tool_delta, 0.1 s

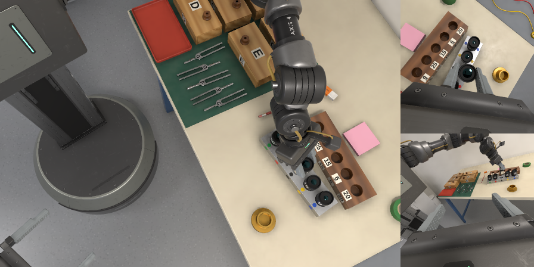R -250 714 33, 60 28 75, 76 12 -64, 110. L 265 889 213, 37 87 -33, -66 0 -75, 37. Camera 1014, 0 95 32, 100 0 0

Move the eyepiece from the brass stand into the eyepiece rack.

R500500500 L485486524500500500490
